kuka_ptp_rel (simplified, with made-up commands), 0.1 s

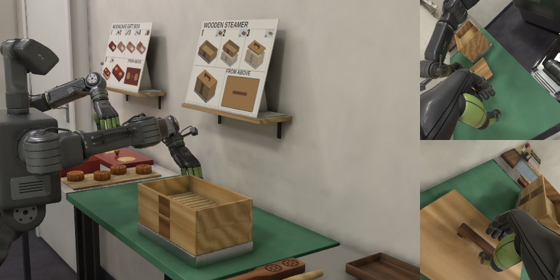R joints 94 -10 -103 46 -105 108 -49, 571 -15 77, 0 0 -100, 19 -98 0, 36, tips 15 21 124, 21 72 125, 4 72 125, -13 73 122, -27 75 109. L joints 95 75 -73 105 129 -90 -54, 370 295 213, 0 -1 -100, 1 100 -1, 28, tips 15 -26 124, 21 -68 126, 4 -69 125, -13 -69 122, -27 -70 110. Torso joints 379. Base. Camera -276 -1633 597, 49 85 -19, 87 -50 0

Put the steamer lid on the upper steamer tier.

R: PTP_REL {A1 -2.00, A2 0.12, A3 2.05, A4 -0.10, A5 -3.07, A6 0.36, A7 0.05}
R: GRIP(26.7)
L: PTP_REL {A1 -0.47, A2 0.25, A3 -0.22, A4 0.33, A5 -0.21, A6 0.53, A7 -0.36}
SET_torso({t1 4.2})
